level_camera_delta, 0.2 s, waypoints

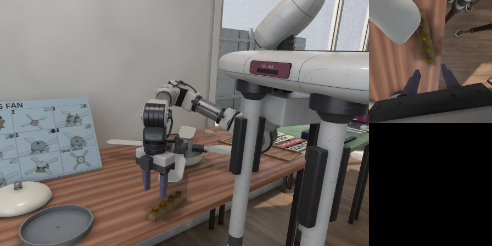R -71 394 722, 1 100 1, 81 0 -59, 52. Base. Camera 490, 1 25 97, 100 -4 0

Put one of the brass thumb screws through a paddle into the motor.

R500526498499500500500 B500500500
